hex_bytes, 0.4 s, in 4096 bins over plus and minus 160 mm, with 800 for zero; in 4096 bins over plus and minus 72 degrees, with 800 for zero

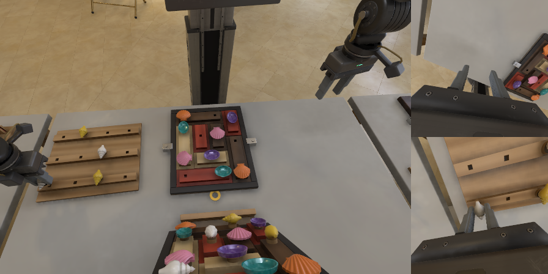R -450 555 214, 0 100 0, 99 0 14, 23. L 345 413 419, 0 100 0, -95 0 -32, 47. Camera 1393, 1 84 54, 100 -1 0

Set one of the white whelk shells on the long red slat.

7B3BA06377FF7F763DD2B80080080080080080091A
